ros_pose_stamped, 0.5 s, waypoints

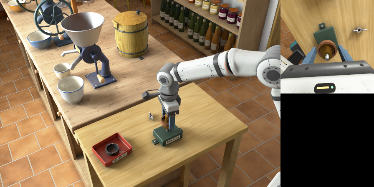R 578 104 98, 0 0 -100, 87 -48 0, 66. Camera 14 772 946, 57 -53 -63, -70 -71 -4
pose: {position: {x: 0.5784, y: 0.1042, z: 0.0985}, orientation: {x: 0.861, y: 0.508, z: -0.003, w: 0.000}}
gripper: {position: 0.0663}

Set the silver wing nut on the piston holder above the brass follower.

pose: {position: {x: 0.5794, y: 0.1036, z: 0.1328}, orientation: {x: 0.861, y: 0.508, z: -0.002, w: 0.001}}
